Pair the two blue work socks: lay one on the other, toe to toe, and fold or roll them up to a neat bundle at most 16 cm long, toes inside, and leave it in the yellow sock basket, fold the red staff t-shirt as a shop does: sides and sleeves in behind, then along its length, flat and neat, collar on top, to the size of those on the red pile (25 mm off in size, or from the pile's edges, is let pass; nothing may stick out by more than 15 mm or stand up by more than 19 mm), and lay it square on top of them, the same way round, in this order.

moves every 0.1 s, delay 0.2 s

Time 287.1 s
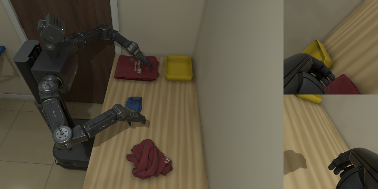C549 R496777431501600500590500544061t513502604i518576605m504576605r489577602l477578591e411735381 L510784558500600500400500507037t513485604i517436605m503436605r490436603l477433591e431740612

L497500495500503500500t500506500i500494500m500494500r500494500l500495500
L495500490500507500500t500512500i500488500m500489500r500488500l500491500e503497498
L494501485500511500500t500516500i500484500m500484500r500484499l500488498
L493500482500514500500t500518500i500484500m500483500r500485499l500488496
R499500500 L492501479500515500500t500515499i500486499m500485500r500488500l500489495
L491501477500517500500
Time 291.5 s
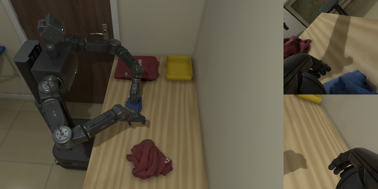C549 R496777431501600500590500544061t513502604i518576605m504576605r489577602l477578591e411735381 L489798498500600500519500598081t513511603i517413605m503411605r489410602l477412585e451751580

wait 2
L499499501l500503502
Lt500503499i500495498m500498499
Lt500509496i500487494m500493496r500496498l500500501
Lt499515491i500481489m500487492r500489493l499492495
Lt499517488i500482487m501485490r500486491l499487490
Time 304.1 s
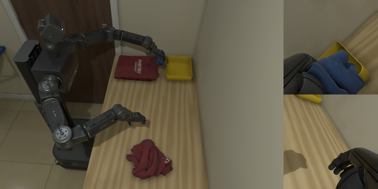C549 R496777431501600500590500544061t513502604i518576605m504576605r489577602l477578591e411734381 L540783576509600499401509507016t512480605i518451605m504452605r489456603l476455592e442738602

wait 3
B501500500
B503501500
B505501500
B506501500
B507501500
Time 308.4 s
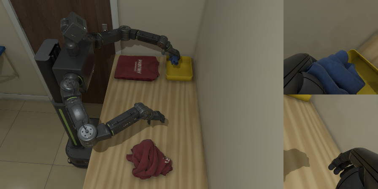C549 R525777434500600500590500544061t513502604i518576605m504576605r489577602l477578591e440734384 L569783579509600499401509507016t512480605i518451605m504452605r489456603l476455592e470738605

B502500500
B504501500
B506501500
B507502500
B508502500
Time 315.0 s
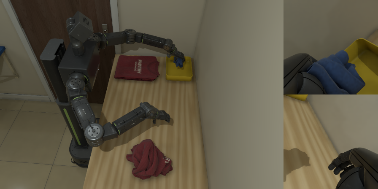C549 R532777435501600500590500544061t513502604i518576605m504576605r489577602l477578591e447734385 L580797586508600499401508507016t512480605i518451605m504452605r489456603l476455592e480744601

L500523500500500502500
L500523500501499502500
L499522500501499502500
L499520499
L499516500500500501500
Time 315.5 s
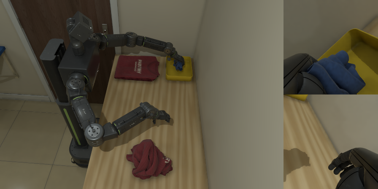C549 R532777435501600500590500544061t513502604i518576605m504576605r489577602l477578591e447734385 L581806586505600500400505507016t512480605i518451605m504452605r489456603l476455592e482748596

L499510500
hold
hold
hold
hold
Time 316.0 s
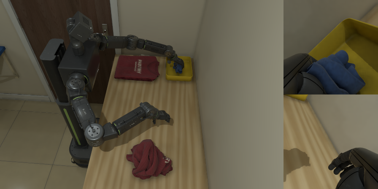C549 R532777435501600500590500544061t513502604i518576605m504576605r489577602l477578591e447734385 L581811586504600500400504507016t512480605i518451605m504452605r489456603l476455592e483750593

hold
Lt500503501i500494501m499493502r499493502l498493501
Lt499522500i500472501m499471502r498469502l496472500
Lt500536494i500458495m500453495r498449495l498455491
Lt499535492i499461492r500453491l502457486
Lt499523491i499474491r502471490l504475488
Lt500511495m500489496l503489492
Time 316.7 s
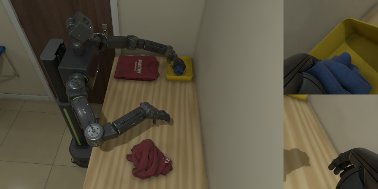C549 R532777435501600500590500544061t513502604i518576605m504576605r489577602l477578591e447734385 L581811586504600500400504507081t512512602i518412603m503410603r487410601l473414586e483750593

L498500500t501504498l501496496
Lm500496498
Lt501500500
hold
hold
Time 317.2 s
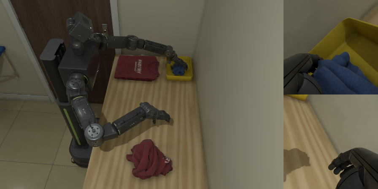C549 R532777435501600500590500544061t513502604i518576605m504576605r489577602l477578591e447734385 L581812586504600500400504507081t512522597i517400598m503399598r489399595l477404580e483750593

hold
L498493499
L498486500
L498479500500500499500
L498476500
L498473500500500499500
L499472500500500499500e498486509
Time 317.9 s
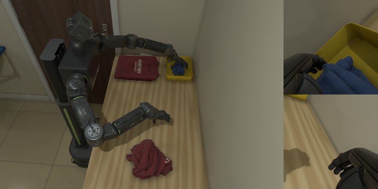C549 R532777435501600500590500544061t513502604i518576605m504576605r489577602l477578591e447734385 L581806586504600500400504507081t512522597i517400598m503399598r489399595l477404580e482748596

L499471500500500498500e499486509
L498473500
L498476500
L498480500500500499500
L498486500
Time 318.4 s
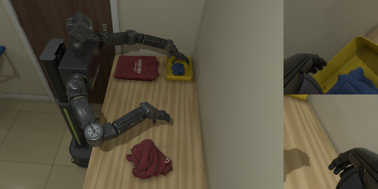C549 R532777435501600500590500544061t513502604i518576605m504576605r489577602l477578591e447734385 L581795585506600500400506507081t512522597i517400598m503399598r489399595l477404580e481743600

hold
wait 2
L499499500
hold
R499498499 L497496497500501500500t500494503i500506504m500505504r500505504l500511508
R498495498500501500500 L494490493500503500500t500488506i500511507m500511507r500511507l500515510
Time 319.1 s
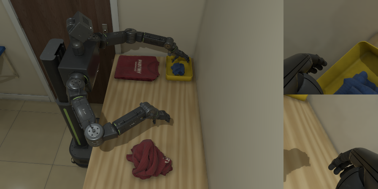C549 R532777435501600500590500544061t513502604i518576605m504576605r489577602l477578591e448734385 L581792586507600500400507507081t512522597i517400598m503399598r489399595l477404580e481742601

R498492497500503500500 L491484488500505500500i500513507m500512506r500512506l500514508
R497489496500504500500 L488478484500506501500t500492504i500514504m500513503r500513503l500509504
R497488495500504500500 L486475481500507501500t500495502i500512502m500513501r500512501l500502501
R497487494500504500500 L484474479500508501500t500491501i500510500m500512500r500512500l500503501
R497487493500504500500 L483475477500509501500t500490501i500504500m500505500r500506500
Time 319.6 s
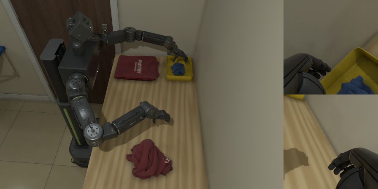C549 R532773434500600500592500540061t513502604i518576605m504576605r489577602l477578591e447733384 L577784580506600500401506515077t512508604i517420605m503418605r489418602l477420590e479739604

R497487493500504500500 L482477475499509501500t500494500i500504500m500505500r500505500
R498489493500504500500 L482480473499508501500t500495500
R498490492500504500500 L481484471500507501500t500499500i500501500m500501500e499492503
R499491491500505500500 L479486467500507502500t500493501i500503500m500502500
R498491490500505500500 L477487463500508502500t500498500i500501500m500501500
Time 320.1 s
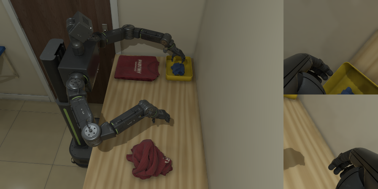C549 R531769430500600500594500535061t513502604i518576605m504576605r489577602l477578591e445732383 L570776568505600499404505526062t512499604i517425605m503424605r489424602l477423591e477736607

R498491489500505500500 L476488459500508502500t500496500i500502500
R498492489500505500500 L474489456500508502500t501491500i500505500m500503500
R498492489500505500500 L474490454500507502500t500501500i501499500m499500500l500502501
R498493488500505500500 L473490452500507502500m500499500
R498493488500504500500 L473491452500507501500
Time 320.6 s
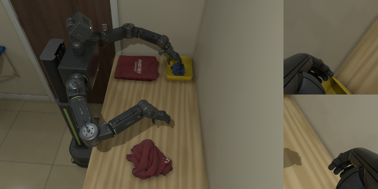C549 R531766426500600500596500528061t513502604i518576605m504576605r489577602l477578591e443730383 L561772552503600499407503536051t513491605i517429605m503427605r489424602l477424591e478735607

R498493488500504500500 L473491453501507501500i500499500l500499500e510494488
R498493489500504500500 L475492456501506501500e511495486
R498494490500504500500 L476493458500506502500e511496485
R498494491500504500500 L479494463500505502500l500499500
R498495492499503500500 L481494467500505501500
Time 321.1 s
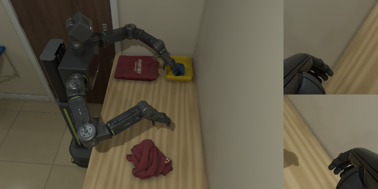C549 R530763421500600501598500522061t513502604i518576605m504576605r489577602l477578591e441730382 L550768532502600500410501544059t512496605i518425605m503425605r489424602l477424591e482733602

R498496494499503500500 L485495476500504501500
L491497487
L496498495
hold
R499499501
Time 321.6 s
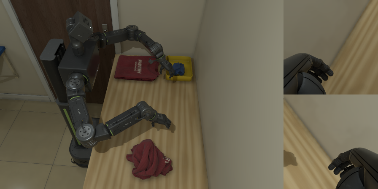C549 R530762418500600500598500519061t513502604i518576605m504576605r489577602l477578591e440729381 L545767523500600500413500549059t512497605i518425605m503425605r489424602l477424591e485733598

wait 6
L499500501i500499500
Lt500503500i500495500m500498500r500499500
Lt500508500i500492501m500493501r500496501l500497499
Lt500511499i500488499m500489500r500492501l500494498
L499499501t501511498i500493499m500488500r500489500l501494497
Li500495498l500492496
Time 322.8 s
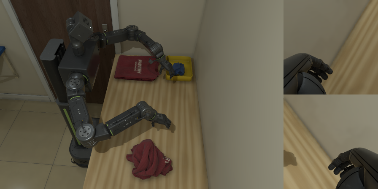C549 R530762418500600500598500519061t513502604i518576605m504576605r489577602l477578591e441729381 L545767523500600500413500549074t512504605i518416606m503418606r489420603l477421590e485733598

Lt500504499r500494499l499493496
Ll499493497
Lr500498500
hold
B499498500
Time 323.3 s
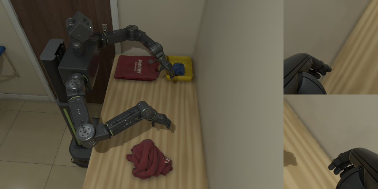C549 R530762418500600500598500519061t513502604i518576605m504576605r489577602l477578591e441729381 L545767523500600500413500549081t512511603i518414605m503411606r489410602l477413586e485733598

B495490500
B489480500
B483469501
B479460501
B475453501
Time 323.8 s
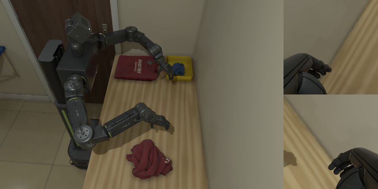C549 R526762412500600499598501519061t513502604i518576605m504576605r489577602l477578591e435729374 L541767516500600499413500549081t512511603i518414605m503411606r489410602l477412586e480733590

B472448500
B470445501
B470443501
B470444501
B471447500
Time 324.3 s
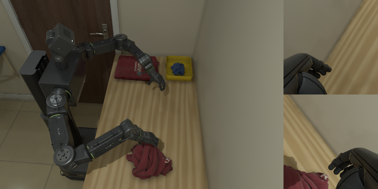C549 R509762384500600500598500519061t513502604i518576605m504576605r489577602l477578591e419729347 L523767489500600500412500548081t512511603i518414605m503411606r489410602l477412586e462733563

B474452500
B478459501
B483467501
B488477500
B494488500
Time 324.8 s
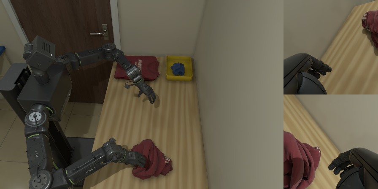C549 R494762360500600500598500519061t513502604i518576605m504576605r489577602l477578591e405729323 L508766465500600500412500548081t512511603i518414605m503411606r489410602l477412586e447733540

hold
hold
hold
hold
hold
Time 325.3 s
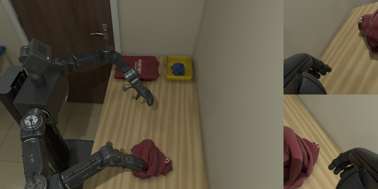C549 R493762359500600500598500519061t513502604i518576605m504576605r489577602l477578591e403729320 L507767463500600500412500548081t512511603i518414605m503411606r489410602l477412586e446733537

hold
hold
hold
hold
hold
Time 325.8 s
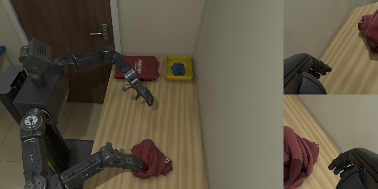C549 R493762358500600500598500519061t513502604i518576605m504576605r489577602l477578591e403729320 L507767463500600500412500548081t512511603i518414605m503411606r489410602l477412586e446733537

hold
R498499498 L494503491t500494502i500504500m500505500r500506500l500504502
R498499496500499500500 L489507480500499500500t500489502i500509500m500511500r500511500l500508504
R497499493 L484511469t500489501i500509500m500511500r500512500l500508504
R497499491500498500500 L481513462500498500500t500488500m500511500r500511500
R497499489500498500500 L478515456500498500500t500491499i500505499m500505500r500505500l500507503e513506472
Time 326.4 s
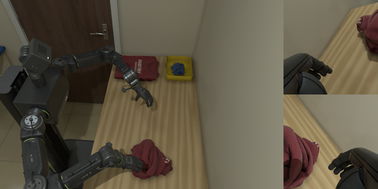C549 R492762357500600500598500520061t513502604i518576605m504576605r489577602l477578591e402729320 L505768459500600500412500547071t513503605i518422607m503418606r489418602l477418589e447734534

R497499489500498500500 L477516453500498500500t500497500i500502500m500505500r500505500l500506502e514499469
R496499488500497499500 L476517450500498500500t500497500i500503500m500504500e515495464
R496499488 L475517449500498500500t500496500i500500499m500501500e515490460
R496499488500497500500 L476518449500498499500t500490500i500503500m500501500e513493459
R496499488500497500500 L477519451499497499500t500500499i500499500e511492457
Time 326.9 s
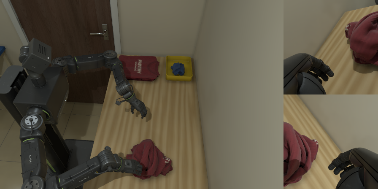C549 R491762352500600500597500523061t513502604i518576605m504576605r489577602l477578591e399729319 L496776437500600500410499545052t513493605i518428606m503428606r489428602l477426592e453734520

R496499488500497500500 L480519454499497500500t500502500i500501500m500501500e509495455
R496499489500497500500 L482519457499497500500
R495499489500497500500 L485520460500497500500
R495498489500497500500 L487521462500497500500t500501500
R494499489500497500500 L489522464500497500500
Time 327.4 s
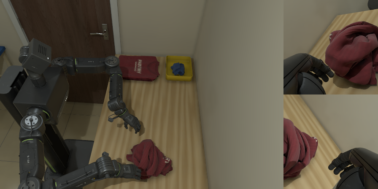C549 R490762347500600500596500527061t513502604i518576605m504576605r489577602l477578591e397729318 L488783418500600500409500541051t512492604i518429605m503428606r489428602l477426592e457733502

R494499489500496500500 L489524465499496500500
R494499490500496500500 L490524466499496499500
R494499491500496500500 L491523468499496499500
R495499492499496500500 L492520472500496499500
R495499493 L494517477
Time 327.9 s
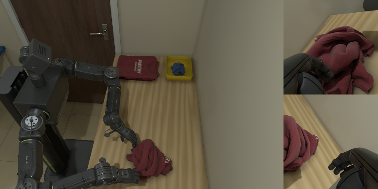C549 R488762341500600500594500533061t513502604i518576605m504576605r489577602l477578591e394729317 L484795401500600500406499535051t512493604i518429605m503428606r489428602l477426592e456740485

R496499495500498500500 L495511486
L497505494499499500500
hold
hold
hold
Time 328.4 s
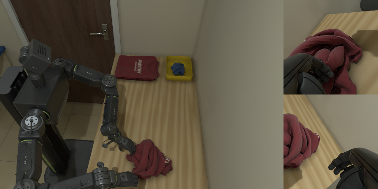C549 R487762339500600500593500536061t513502604i518576605m504576605r489577602l477578591e393729317 L482799395500600500406500533051t512493604i518429605m503428606r489428602l477426592e454743478

hold
L500506499499500498500
L500513498499500496500e494516497
L500519497498500495500e491526496
L500521496498500494500e489529496
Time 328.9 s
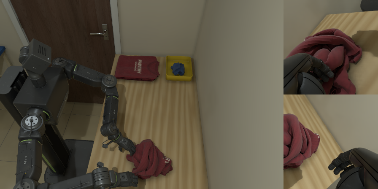C549 R487762339500600500593500536061t513502604i518576605m504576605r489577602l477578591e393728317 L483801394501600499406502533051t512493604i518429605m503428606r489428602l477426592e453745478

L500520497498500495500e490527496
L500519498499500496500e490523497
L500517499499500497500e492516497
L500516500499500497500
L500513500
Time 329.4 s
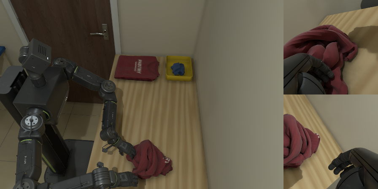C549 R487762339500600500593500536061t513502604i518576605m504576605r489577602l477578591e393728317 L483810393508600498406508533051t512493604i518429605m503428606r489428602l477426592e449755477

L500511500e494511498
L500507500m500501500
hold
hold
R500499501 Lr500501500
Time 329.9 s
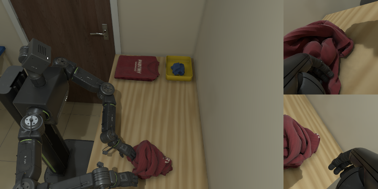C549 R487762339500600500593500536061t513502604i518576605m504576605r489577602l477578591e393728317 L484814392509600497406510533051t512493604i518429605m503429606r489428602l477426592e447759476

Lm500500499
hold
Lt501495500i500505500m500505500r500505500l500505500
L500501501
L501502501i500505500r500505500
L502502500t500495500i500505500m500505500r500505500l500504500
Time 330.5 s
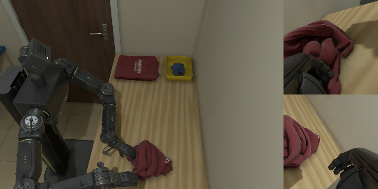C549 R487762339500600500593500536061t513502604i518576605m504576605r489577602l477578591e393728317 L484814392509600497406510533047t512492604i518432605m504432605r489432602l477431592e447759476

L502502500t500494500i500505500m500505500r500505500l500504500
L502502500i500505500m500505500r500505500l500504500
L502502500i500505500m500505500r500505500l500504500
L502502500t501494500i500505500m500505500r500505500l500504500
Li500505500m500505500r500505500l500504500
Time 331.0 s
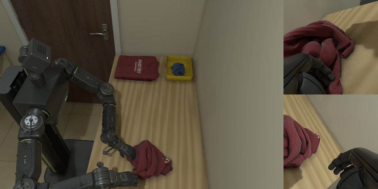C549 R487762339500600500593500536061t513502604i518576605m504576605r489577602l477578591e393728317 L484814392509600497406510533040t512490604i518437605m504438605r489438602l477435592e447759476

Lt500494500i500505500m500505500r500505500l500505500
L500502501t500494500i500505500m500505500r500505500l500505500
Lt500494500i500506500m500505500r500506500l500505500
Lt500494500i500506500m500506500r500506500l500506500
Lt500495500i500506500m500506500r500506500l500506500
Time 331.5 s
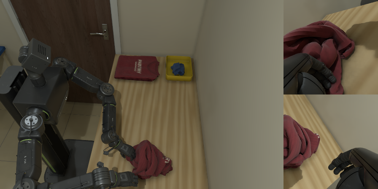C549 R487762339500600500593500536061t513502604i518576605m504576605r489577602l477578591e393728317 L485814392510599497406510533029t512485604i518443606m503444606r489446602l476442592e447759475

L498503501500500500500t500495500i500507499m500506499r500506500l501506500
L498503501t500495500i500507499m500506499r500506500l501506500
Lt500494500i500507499m500506499r500506500l500506500
Lt500494500i500501500m500505500r500506500l500506500
Lt500494500m500505500r500506499l500506500
